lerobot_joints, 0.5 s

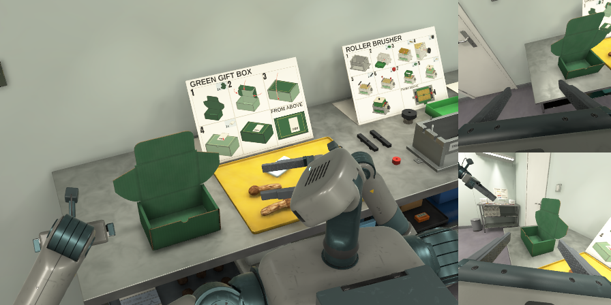R joints 36 22 -15 133 -105 70 -2, 531 -9 1029, 32 93 -17, 94 -33 -7, 128. L joints -40 74 96 144 -87 96 38, 376 495 1101, 76 5 -64, 4 -100 -3, 128. Torso joints 583. Base. Camera -633 371 1947, 81 -20 -56, -26 -96 -5
{"right_j1.pos": 35.6, "right_j2.pos": 22.1, "right_j3.pos": -15.0, "right_j4.pos": 132.5, "right_j5.pos": -104.8, "right_j6.pos": 70.4, "right_j7.pos": -2.3, "right_grip.pos": 100, "left_j1.pos": -39.9, "left_j2.pos": 74.2, "left_j3.pos": 96.1, "left_j4.pos": 143.7, "left_j5.pos": -87.5, "left_j6.pos": 95.5, "left_j7.pos": 37.9, "left_grip.pos": 100, "t1.pos": 583.2, "forward.pos": 0.0, "left.pos": 0.0, "turn_left.pos": 0.0}

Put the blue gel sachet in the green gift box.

{"right_j1.pos": 38.7, "right_j2.pos": 30.2, "right_j3.pos": -13.6, "right_j4.pos": 128.3, "right_j5.pos": -100.6, "right_j6.pos": 77.4, "right_j7.pos": 1.1, "right_grip.pos": 100, "left_j1.pos": -39.9, "left_j2.pos": 74.2, "left_j3.pos": 96.1, "left_j4.pos": 143.7, "left_j5.pos": -87.5, "left_j6.pos": 95.5, "left_j7.pos": 37.9, "left_grip.pos": 100, "t1.pos": 583.2, "forward.pos": 0.1, "left.pos": -0.2, "turn_left.pos": 0.0}
